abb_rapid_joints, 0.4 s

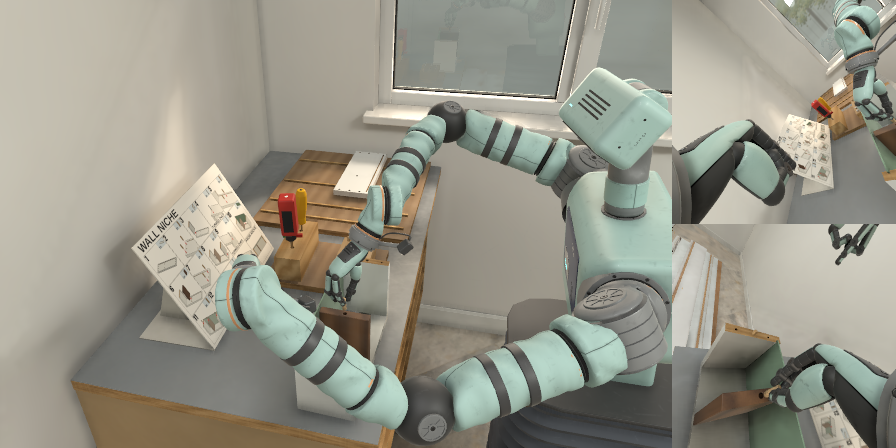R joints 111 36 -94 95 92 -51 63, 514 73 208, -1 2 -100, 73 68 1, 2, tips 13 32 105, 20 47 106, 6 46 105. L joints 68 42 9 67 119 -115 -3, 618 270 356, 21 -36 -91, -45 79 -42, 0, tips 18 -37 67, 14 -40 105, 5 -37 63. Torso joints 240. Base. Camera 303 909 912, 22 -82 -52, -97 -25 -2
T_ROB_R: MoveAbsJ [110.8,36.2,-93.9,94.6,91.9,-50.8,62.9], vmax, fine, tool0;
T_ROB_R: g_MoveTo 1.9;
T_ROB_R: Set_thumb [12.7,32.1,104.5];
T_ROB_R: Set_index [19.9,46.8,105.7];
T_ROB_R: Set_middle [5.7,46.5,105.1];
T_ROB_L: MoveAbsJ [67.6,41.7,9.0,67.5,118.8,-114.6,-2.9], vmax, fine, tool0;
T_ROB_L: g_MoveTo 0.0;
T_ROB_L: Set_thumb [17.9,-36.9,67.4];
T_ROB_L: Set_index [14.4,-40.3,104.7];
T_ROB_L: Set_middle [4.7,-36.7,63.0];
Set_torso [240.5];
Set_base [0.0,0.0,0.0];

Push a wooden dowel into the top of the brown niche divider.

T_ROB_R: MoveAbsJ [109.2,36.7,-93.6,95.0,90.9,-49.1,62.6], vmax, fine, tool0;
T_ROB_R: g_MoveTo 0.0;
T_ROB_R: Set_thumb [12.8,34.0,103.7];
T_ROB_R: Set_index [19.6,45.7,105.3];
T_ROB_R: Set_middle [5.7,46.6,104.8];
T_ROB_L: Set_thumb [17.9,-36.9,67.2];
T_ROB_L: Set_index [14.3,-40.0,104.8];
T_ROB_L: Set_middle [4.7,-36.2,63.5];
Set_base [0.0,0.2,0.0];
